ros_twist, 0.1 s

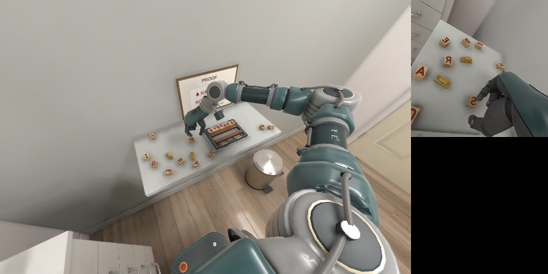R 505 -206 908, -2 -4 -100, 34 94 -4, 17, tips 15 24 125, 15 70 125, 6 44 74, -10 40 66, -22 39 60. Camera 121 -43 1380, 56 -31 -77, -49 -87 0

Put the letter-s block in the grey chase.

twist: {linear: {x: 0.023, y: 0.050, z: -0.039}, angular: {x: 0.06, y: -0.02, z: 0.44}}
gripper: {position: 0.017}
thumb: {thumb_x: 0.000, thumb_y: 0.000, thumb_z: 0.000}
index: {index_x: 0.000, index_y: 0.000, index_z: 0.000}
middle: {middle_x: 0.000, middle_y: 0.000, middle_z: 0.000}
ring: {ring_x: 0.000, ring_y: 0.000, ring_z: 0.000}
little: {little_x: 0.000, little_y: 0.000, little_z: 0.000}
